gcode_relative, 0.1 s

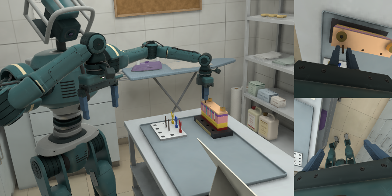R 396 -128 1229, 0 0 -100, 0 -100 0, 110. L 301 663 1009, -1 0 -100, 82 -58 -1, 18. Base. Camera 1110 -698 1573, -63 70 -33, 75 65 -6

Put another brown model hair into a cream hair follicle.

T2 G91 G1 X0.0 Y0.0 Z5.9
